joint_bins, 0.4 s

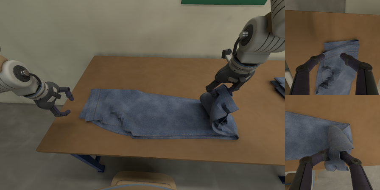R joints 136 26 -122 114 -72 18 -100, 408 -262 996, 20 -14 -97, 0 -99 14, 2, tips 0 -12 144, 0 7 144. L joints 123 58 -117 133 -72 -8 -17, 378 332 922, 35 0 -94, 94 -1 35, 39, tips 0 28 146, 0 -27 147. Torso joints 453. Base. Head 3 49. Camera 103 3 1319, 66 4 -75, 6 -100 0

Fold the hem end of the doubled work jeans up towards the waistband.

128 128 128 128 128 128 128 0 128 128 128 128 128 128 128 128 128 128 128 128 128 78 128 128 128 128 128 128 128 128 128 128 128 128
